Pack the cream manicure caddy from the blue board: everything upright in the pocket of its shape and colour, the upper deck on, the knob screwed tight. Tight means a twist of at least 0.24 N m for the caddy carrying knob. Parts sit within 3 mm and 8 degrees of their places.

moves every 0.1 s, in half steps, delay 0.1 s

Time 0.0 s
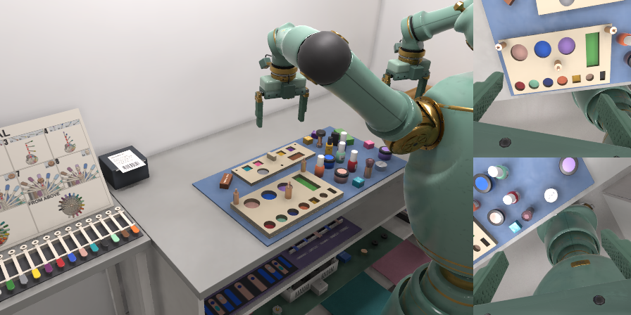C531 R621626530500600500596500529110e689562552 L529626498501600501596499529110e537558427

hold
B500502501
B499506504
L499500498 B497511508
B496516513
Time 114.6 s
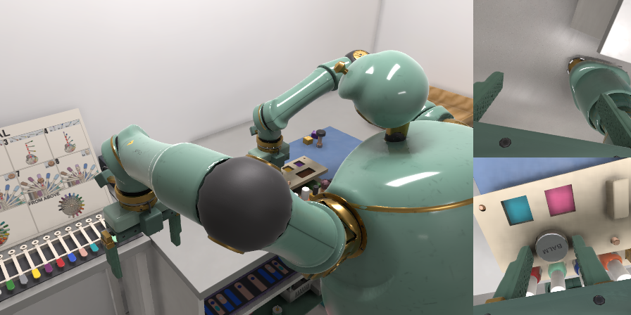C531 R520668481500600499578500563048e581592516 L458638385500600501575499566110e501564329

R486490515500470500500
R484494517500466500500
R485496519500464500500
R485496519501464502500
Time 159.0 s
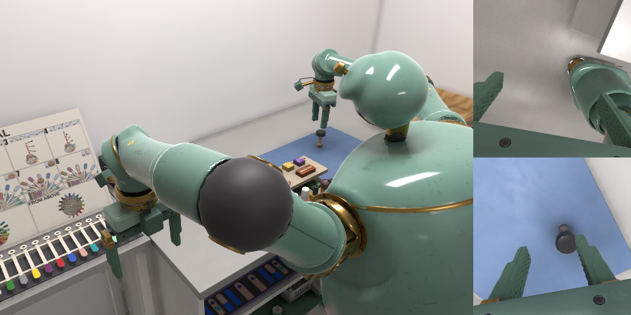C531 R571662569500600500470500595054e633617533 L458638385500600501575499566110e501564329

R508534512
R498520501
hold
R499500498
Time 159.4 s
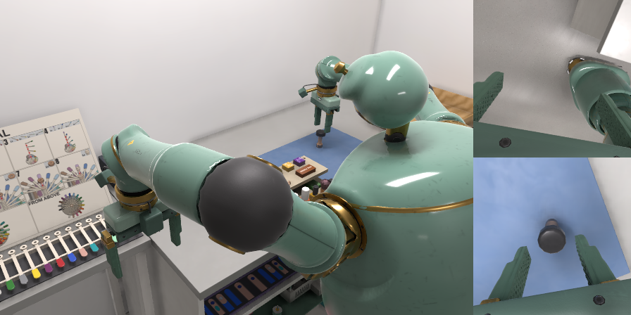C531 R575670575500600500461500592054e633620533 L458638385500600501575499566110e501564329

hold
hold
hold
R500498500500494500500
R500500500500488500500
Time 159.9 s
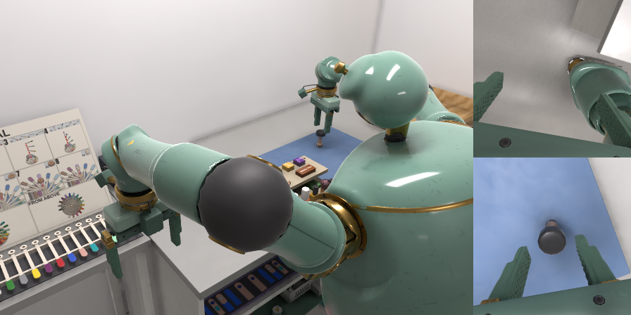C531 R575670575500600501461500592054e633620533 L458638385500600501575499566110e501564329

R499502498500480500500
R499506498501476502500
R499516498501478502500
R500526500500486500500
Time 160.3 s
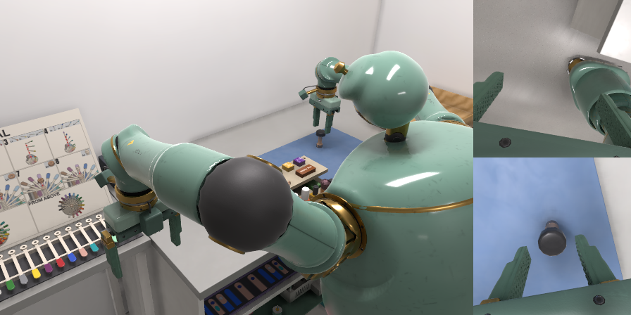C531 R574671575500600501449499586054e634621533 L458638385500600501575499566110e501564329

R500530500500492500500
R500530500
R502520499
R500506500
